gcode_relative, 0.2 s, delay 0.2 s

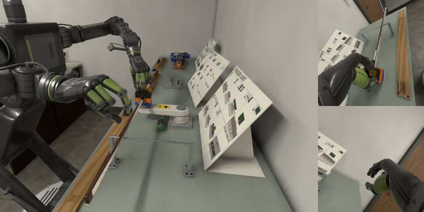R 539 -363 270, 72 -8 -69, 68 -9 72, 20, tips 15 29 124, 23 64 125, 7 65 125, -10 40 66, -22 39 59. L 460 101 171, 0 0 -100, -59 80 0, 25, tips 15 -27 124, 24 -67 125, 6 -68 125, -10 -41 61, -22 -39 56. Base. Camera 673 -737 470, -12 90 -42, 99 14 1

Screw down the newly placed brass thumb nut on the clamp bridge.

T2 G91 G1 X-0.5 Y-0.8 Z0.2 A0.1 B0.1 C18.5 S26.3
T2 M100 (ring) 0.0 0.0 1.4
